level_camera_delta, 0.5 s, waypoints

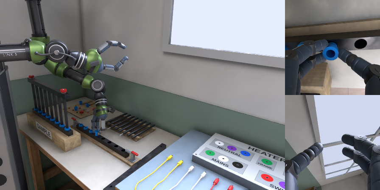R -72 118 803, 91 -25 34, -24 -97 -9, 30, tips 0 -24 146, 12 23 147, -12 23 147. L -219 559 968, -19 98 -5, 59 7 -80, 14, tips 0 15 143, 12 -15 146, -12 -16 146. Base. Camera 619, 1 34 94, 100 -3 0

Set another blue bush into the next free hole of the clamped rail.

R499500501500500500500t500500500i500500500m500500500 L504502502500500500486t500478490i500520491m500520491 B500500500
